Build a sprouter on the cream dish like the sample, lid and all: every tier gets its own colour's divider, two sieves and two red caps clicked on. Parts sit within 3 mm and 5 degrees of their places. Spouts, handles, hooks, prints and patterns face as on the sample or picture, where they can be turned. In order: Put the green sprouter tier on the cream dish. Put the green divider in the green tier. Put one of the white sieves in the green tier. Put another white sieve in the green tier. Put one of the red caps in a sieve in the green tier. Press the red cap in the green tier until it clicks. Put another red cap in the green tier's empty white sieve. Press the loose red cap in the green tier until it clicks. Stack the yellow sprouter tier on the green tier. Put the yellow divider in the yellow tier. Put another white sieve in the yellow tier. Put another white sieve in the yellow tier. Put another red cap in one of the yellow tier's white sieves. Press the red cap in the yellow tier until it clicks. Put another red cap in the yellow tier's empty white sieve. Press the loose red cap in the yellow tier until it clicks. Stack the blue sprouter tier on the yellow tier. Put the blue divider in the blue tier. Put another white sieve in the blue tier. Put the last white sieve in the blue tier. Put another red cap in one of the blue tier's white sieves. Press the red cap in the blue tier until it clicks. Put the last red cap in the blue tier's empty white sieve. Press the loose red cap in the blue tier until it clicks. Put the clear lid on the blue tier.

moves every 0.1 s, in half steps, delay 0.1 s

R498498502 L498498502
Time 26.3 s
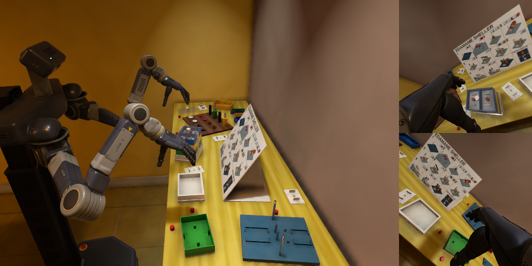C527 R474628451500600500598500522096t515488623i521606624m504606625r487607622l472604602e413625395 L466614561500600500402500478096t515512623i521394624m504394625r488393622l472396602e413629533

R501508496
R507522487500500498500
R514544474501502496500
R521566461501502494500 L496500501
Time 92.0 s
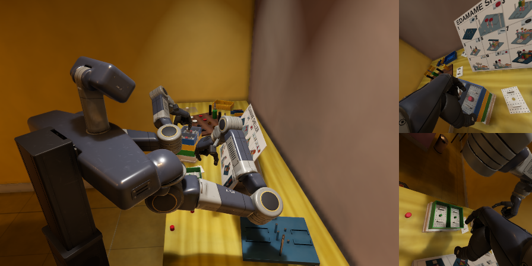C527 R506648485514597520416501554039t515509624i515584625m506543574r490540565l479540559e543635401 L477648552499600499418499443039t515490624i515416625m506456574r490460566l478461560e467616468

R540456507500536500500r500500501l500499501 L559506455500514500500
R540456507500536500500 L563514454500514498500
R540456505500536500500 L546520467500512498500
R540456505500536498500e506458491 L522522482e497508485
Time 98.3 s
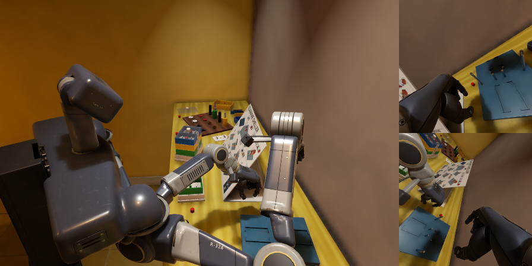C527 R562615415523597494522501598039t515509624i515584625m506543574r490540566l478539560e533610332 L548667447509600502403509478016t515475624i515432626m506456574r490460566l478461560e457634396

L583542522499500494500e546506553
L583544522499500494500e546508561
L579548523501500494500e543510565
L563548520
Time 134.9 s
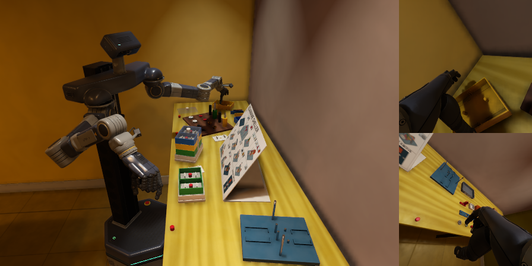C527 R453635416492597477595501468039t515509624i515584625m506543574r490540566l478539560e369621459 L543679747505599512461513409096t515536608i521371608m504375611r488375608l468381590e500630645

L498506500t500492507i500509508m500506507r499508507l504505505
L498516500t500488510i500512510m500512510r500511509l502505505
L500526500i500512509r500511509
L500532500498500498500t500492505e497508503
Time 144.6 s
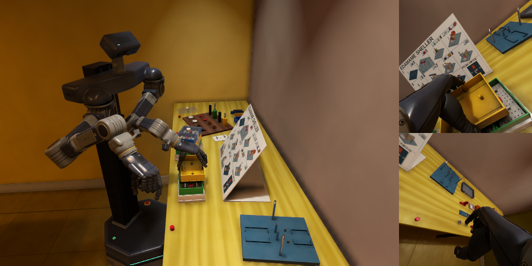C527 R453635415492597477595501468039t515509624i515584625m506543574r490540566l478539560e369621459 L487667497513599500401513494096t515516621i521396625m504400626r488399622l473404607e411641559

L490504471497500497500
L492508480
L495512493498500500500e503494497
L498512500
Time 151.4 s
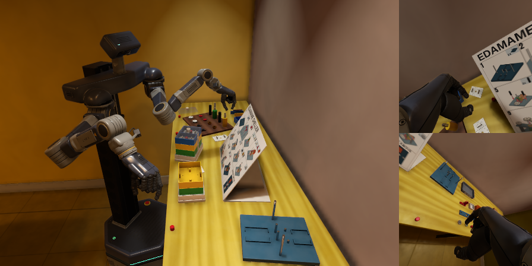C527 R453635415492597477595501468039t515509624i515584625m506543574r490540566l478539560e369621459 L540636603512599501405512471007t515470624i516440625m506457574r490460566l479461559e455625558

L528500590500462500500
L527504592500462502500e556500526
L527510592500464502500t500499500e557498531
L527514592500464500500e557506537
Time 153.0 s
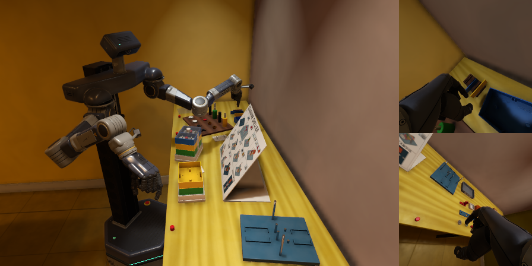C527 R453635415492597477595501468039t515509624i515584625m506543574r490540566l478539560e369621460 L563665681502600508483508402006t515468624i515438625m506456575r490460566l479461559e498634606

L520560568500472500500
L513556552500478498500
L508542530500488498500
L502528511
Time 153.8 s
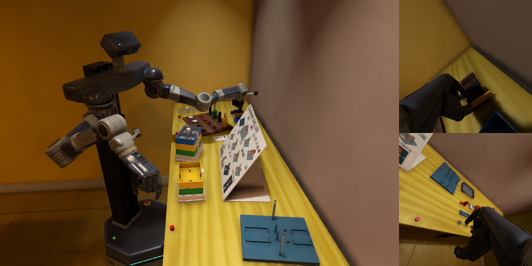C527 R453635416492597477595501468039t515509624i515584625m506543574r490540566l478539560e369621460 L567681695500600509503509400006t515469624i515438625m506456575r490460566l479461559e500636622

hold
hold
L498500500
L497500497e505494497
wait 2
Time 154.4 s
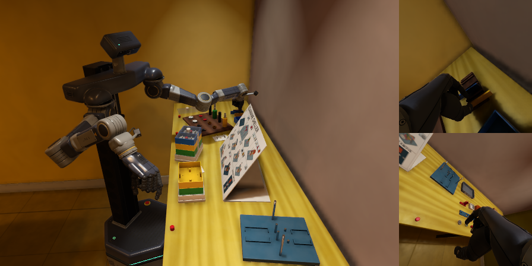C527 R453635416492597477595501468039t515509624i515584625m506543574r490540566l478539560e369621460 L567681694500600508503508400006t515469624i515438625m506456575r490460566l479461559e501636622

hold
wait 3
L500510502
L502522502498498500500
L502524502
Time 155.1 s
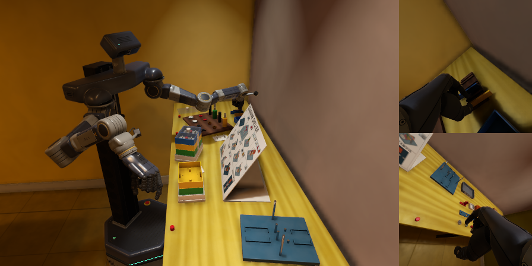C527 R453635416492597477595501468039t515509624i515584625m506543574r490540566l478539560e369621460 L568682694500600508503508400006t515469624i515438625m506456575r490460566l479461559e501636623

L499520504t500496500i501504500
L498514502
L498506500t500496500i501505500
L498502500t499496500i500505500
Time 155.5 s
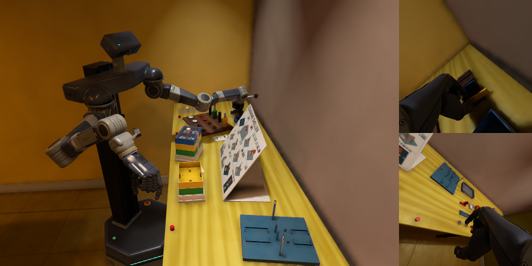C527 R453635416492597477595501468039t515509624i515584625m506543574r490540566l478539560e369621460 L568686695500600508504508400001t515465624i516441625m506456575r490460566l479461559e500638624

Lt500496500i500504500
Lt500496500i500505500
Lt500496500i501505500
Lt500499499i500502499
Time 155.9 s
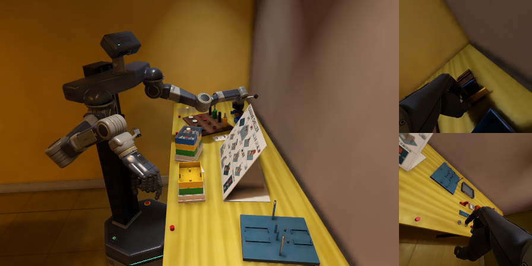C527 R453635416492597477595501468039t515509624i515584625m506543574r490540566l478539560e369621460 L568687695500600508503508400000t515462625i516445626m506456575r490460566l479461559e500638624

Lt500495498i501506497m500500498r500500499l500500499
Lt501493497i501507496m500500497r500500497l501500497
Lt501488497i501506498m500500497
Lm500500497r500500497
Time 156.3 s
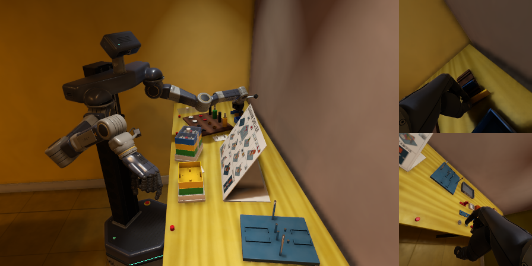C527 R453635416492597477595501468039t515509624i515584625m506543574r490540566l478539560e369621460 L568687695500600508503508400000t515462624i516448626m506456573r490460564l479461558e500638624

Lt501490498i501508498m500500497r500500497l500500498
L498496502t501493498m500500497l500500498
L498484502m500500497r500500497l500500498
L498470500i502509497m500500497l500499498
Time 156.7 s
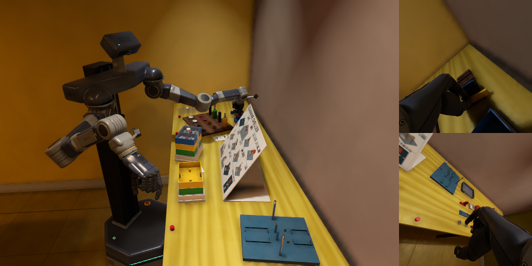C527 R453635416492597477595501468039t515509624i515584625m506543574r490540566l478539560e369621460 L568686695500600508503508400000t515460625i516446626m506456569r490460561l479461555e500637624

L492456488500506500500
L485446474500512500500t502491497m500500497r500499498l500499498
L476440450500522500500e489494420
L468438430500530500500e477494399
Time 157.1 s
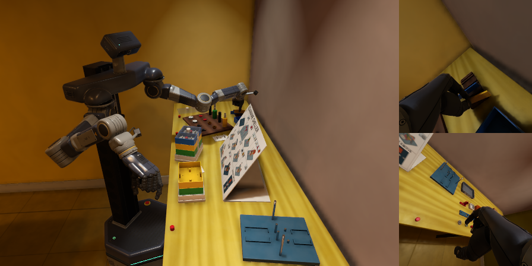C527 R453635416492597477595501468039t515509624i515584625m506543574r490540566l478539560e369621460 L567678692500600508499508400000t515461625i517447626m506456566r490460559l478460553e500636618

L462442418500534500500m500499499r500498499l500499499e467500399
L461446418500536500500e463496408
L462448420500536502500e459490415
L462450422500536502500e459488426
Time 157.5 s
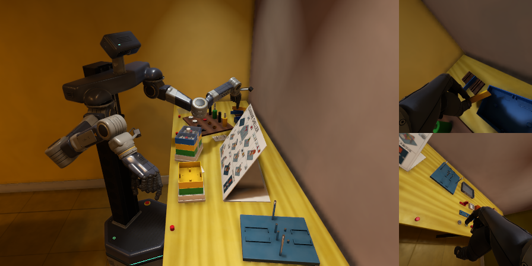C527 R453635415492597477595501468039t515509624i515584625m506543574r490540566l478539560e369621460 L559664672503600507471508405000t515460624i517446626m506455564r490458557l478459552e491634591

L462450420500536502500e458484431
L464450421500538502500e455480435
L464450421500538500500e453478441
L464450421500536500500
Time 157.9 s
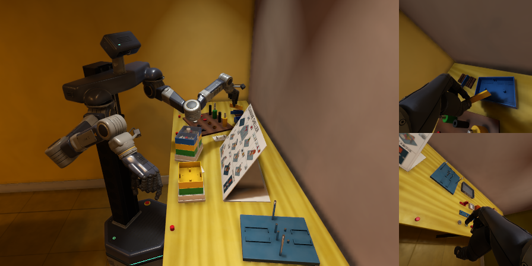C527 R453635415492597477595501468039t515509624i515584625m506543574r490540566l478539560e369621460 L551653654504600507445508417000t515460624i517446626m506455564r490458557l478459552e481630576

L462452420500536502500
L464454421498536502500
L464458421498536502500e453472461
L464460421500536502500e449472462
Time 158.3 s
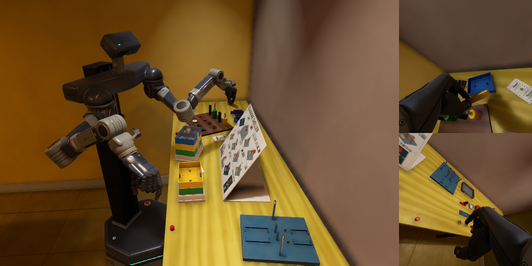C527 R453635415492597477595501468039t515509624i515584625m506543574r490540566l478539560e369621460 L544642635506600505424508435000t515460624i517446626m506455564r490458557l478459552e471626566

L464462421500536500500e448478466
L464466421500538500500e447478470
L464470421500538502500
L464472421498536502500t503492498
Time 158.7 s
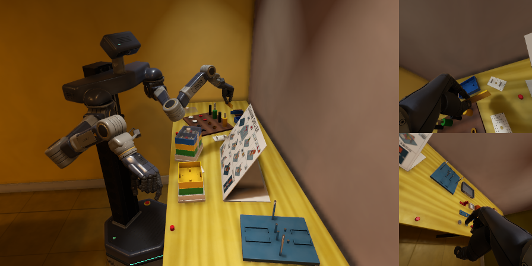C527 R453635415492597478595501468039t515509624i515584625m506543574r490540566l478539560e369621459 L537635619507600504410508456000t515460624i517446626m506455564r490458557l478459552e461622560

L464478421498536502500
L464480421500536502500e448488483
L466484421500536500500e444488484
L466488421498536500500
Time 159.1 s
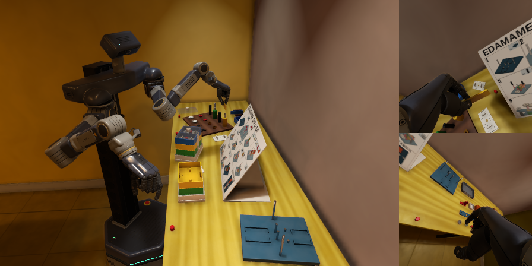C527 R453635415492597477595501468039t515509624i515584625m506543574r490540566l478539560e369621460 L529629598507600502401507486000t516461625i517446626m506455564r490458557l478459552e447619554

L464490421498536502500
L464492423500538502500
L464498421500538500500e450494495
L464502421500536500500
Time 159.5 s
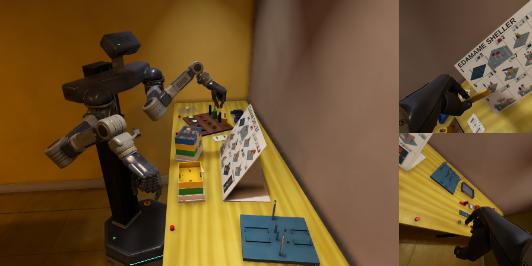C527 R453635415492597477595501468039t515509624i515584625m506543574r490540566l478539560e369621460 L521628579507600500401507514000t516461625i517446626m506455564r490458557l478459552e436618553

L464504421498536500500
L464506421498536502500
L464510421500536502500e465504501
L466514421500536500500e461502502
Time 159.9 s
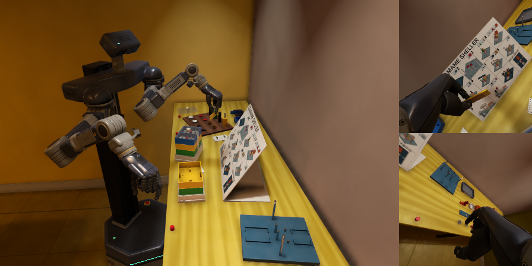C527 R453635415492597477595501468039t515509624i515584625m506543574r490540566l478539560e369621460 L514629561506600498409506541000t516461625i517446626m506455564r490458557l478459552e426619552

L466518421498538500500
L464520421498538500500
L464524421500536500500
L464522421500536500500e477506503
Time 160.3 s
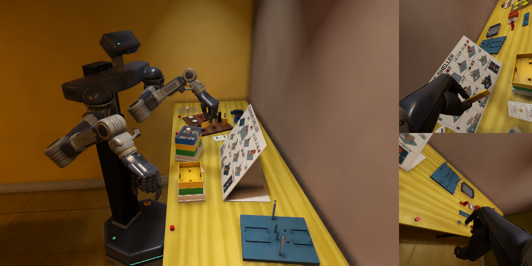C527 R453635415492597477595501468039t515509624i515584625m506543574r490540566l478539560e369621460 L506633542505600496424506565000t516461625i517446626m506455564r490458557l478459552e420621553

L464524421498536502500e481502502
L464522421498536502500e489504502
L466522421500536500500e496504501
L466526421500536500500e496504501
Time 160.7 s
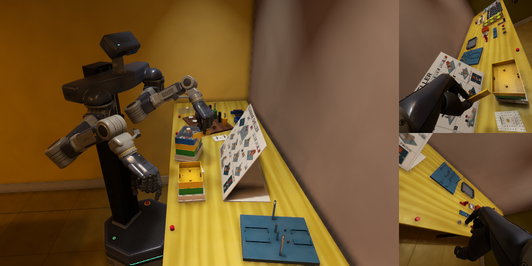C527 R453635415492597478595501468039t515509624i515584625m506543574r490540566l478539560e369621459 L499639524503600495445506583000t516461625i517446626m506455564r490458557l478459552e417622553

L464530421498536500500
L464532421498536500500
L466542423498536500500
L469550428498534500500e515514499
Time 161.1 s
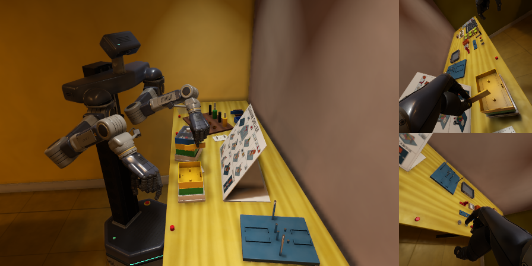C527 R453635415492597477595501468039t515509624i515584625m506543574r490540566l478539560e369621459 L491646505502600495470506595000t516461625i517446626m506455564r490458557l478459552e418624554

L475558445500526500500e510514500
L484554468498516500500
L492532488
L498510500
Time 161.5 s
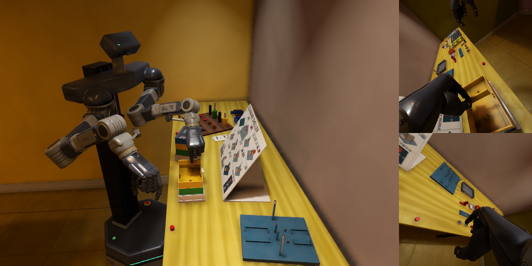C527 R453635415492597477595501468039t515509624i515584625m506543574r490540566l478539560e369621459 L487657494501600494487506599000t516461625i517446626m506455564r490458557l478459552e419627554

L499500504500500500500
hold
hold
L500508502
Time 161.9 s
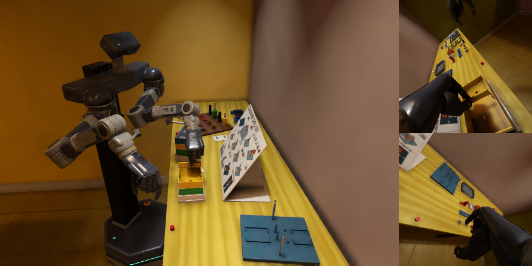C527 R453635415492597477595501468039t515509624i515584625m506543574r490540566l478539560e369621459 L487658494501600494487506599000t516461625i517446626m506455564r490458557l478459552e419628554

L499516504
L499512504
hold
hold
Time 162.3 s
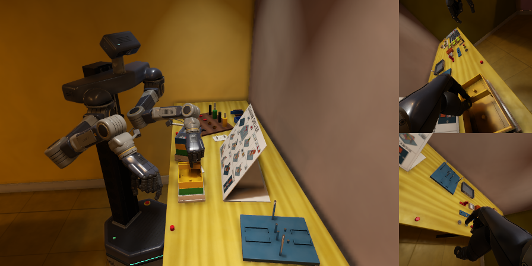C527 R453635415492597477595501468039t515509624i515584625m506543574r490540566l478539560e369621459 L487661494501600494487506599000t516461625i517446626m506455564r490458557l478459552e419630554

hold
hold
L499498504
hold
L499498504
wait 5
L499500504498500500500
L499504504496498501500
L499506504496496501500
L500506502
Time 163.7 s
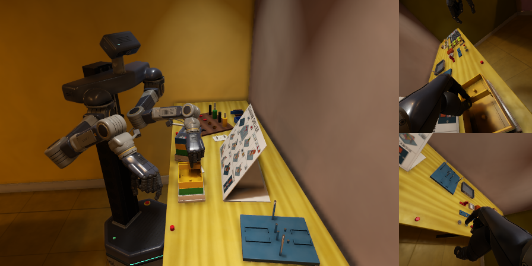C527 R453635415492597477595501468039t515509624i515584625m506543574r490540566l478539560e369621459 L487662494500600492486508599000t516461625i517446626m506455564r490458557l478459552e418630555

L500506500498498500500
L500510498
L501514496
L501518494
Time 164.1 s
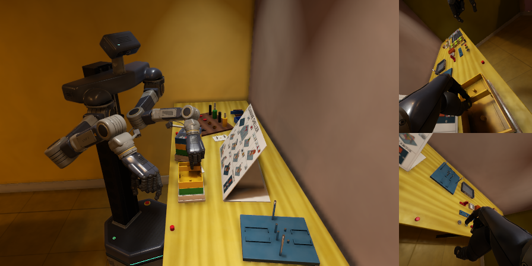C527 R453635415492597477595501468039t515509624i515584625m506543574r490540566l478539560e369621459 L487664493501600491485509598000t516461625i517446626m506455564r490458557l478459552e418632555

L499514496
L498508500
hold
hold
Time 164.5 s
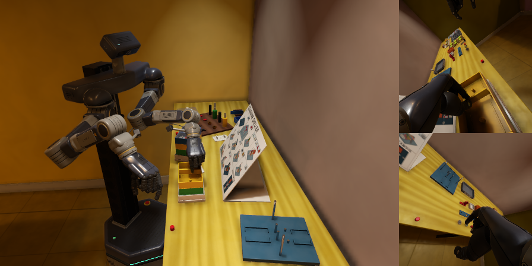C527 R453635415492597477595501468039t515509624i515584625m506543574r490540566l478539560e369621459 L487666492501600491485509598000t516461625i517447626m506455564r490458557l478459552e418633555

hold
hold
hold
hold
L499492504
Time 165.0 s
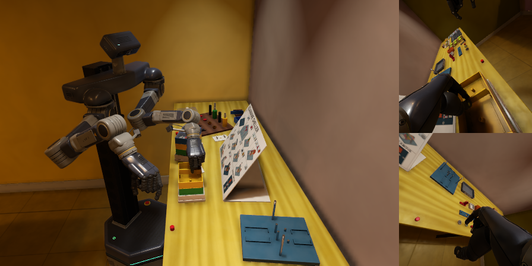C527 R453635415492597477595501468039t515509624i515584625m506543574r490540566l478539560e369621459 L487667492501600491485509598000t516461625i517447626m506455564r490458557l478459552e418633555

L499484504
L499478504
L499478506e501484496
L497482514
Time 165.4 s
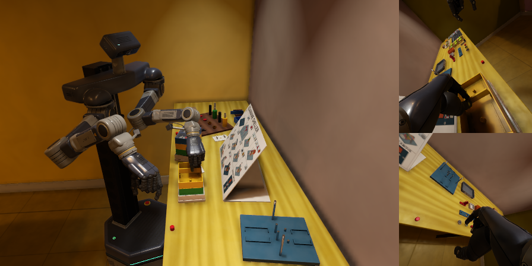C527 R453635415492597477595501468039t515509624i515584625m506543574r490540566l478539560e369621459 L487663492501600491485509598000t516461625i517446626m506455564r490458557l478459552e418631555

L494486519
L495492515
hold
hold
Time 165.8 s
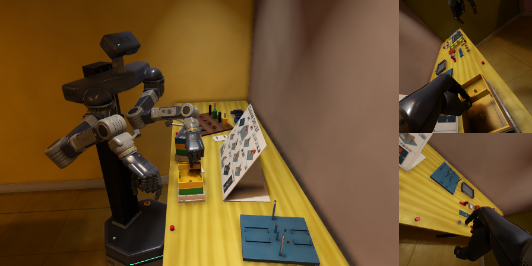C527 R453635415492597477595501468039t515509624i515584625m506543574r490540566l478539560e369621459 L486661495501600491485509598000t516461625i517446626m506455564r490458557l478459552e417630555

hold
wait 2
L501498504
hold
hold
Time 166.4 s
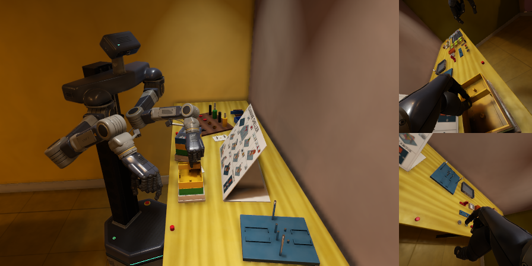C527 R453635415492597477595501468039t515509624i515584625m506543574r490540566l478539560e369621459 L487661495501600491485509598000t516461625i517446626m506455564r490458557l478459552e417630555

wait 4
L500502500500500498500
L500504498499500496500
L498504498
L498504500497502497500
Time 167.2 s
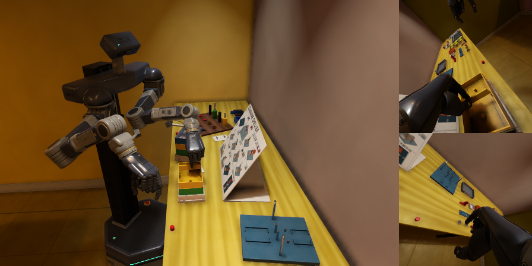C527 R453635415492597477595501468039t515509624i515584625m506543574r490540566l478539560e369621459 L487662494502600491485509598000t516461625i517446626m506455564r490458557l478459552e417631555

L500506498
L501508496
L501514494
L499518494
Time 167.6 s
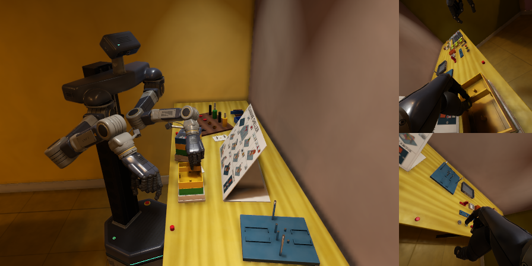C527 R453635415492597477595501468039t515509624i515584625m506543574r490540566l478539560e369621459 L487664493503599490486511598000t516461625i517446626m506455564r490458557l478459552e417633555

L498514498
L500508500
hold
hold
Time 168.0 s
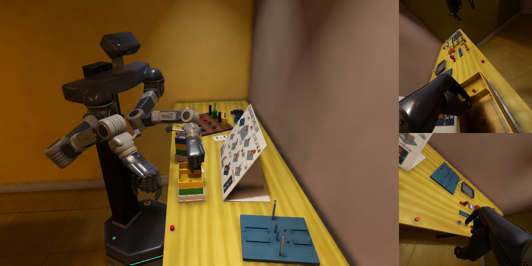C527 R453635416492597477595501468039t515509624i515584625m506543574r490540566l478539560e369621459 L487667492503599490486510598000t516461625i517447626m506455564r490458557l478459552e417634555

hold
hold
hold
hold
L497508503
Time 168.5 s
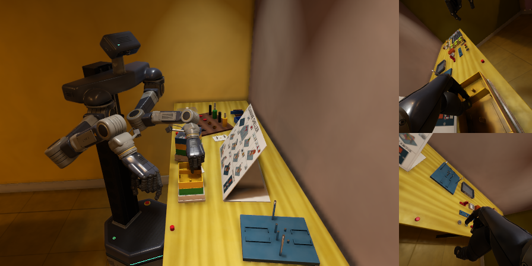C527 R453635415492597477595501468039t515509624i515584625m506543574r490540566l478539560e370621459 L487667492503599490486510598000t516461625i517447626m506455564r490458557l478459552e417634555

L497516503
L497520503
L500518502t502494498i500506498
L500512502t501498499i500502499
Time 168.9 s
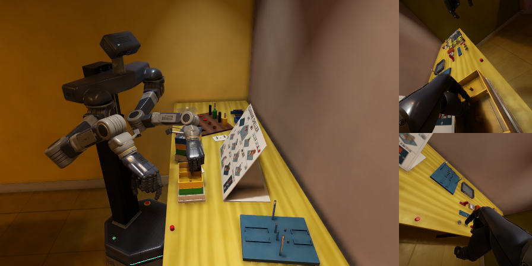C527 R453635415492597477595501468039t515509624i515584625m506543574r490540566l478539560e370621459 L487671492503599490486510598000t516461625i517447626m506455564r490458557l478459552e417636556

Lt500501500i500499500
L500502502t500502500i500497500
L500502502t500503500i500496500
Lt501504500i500495500
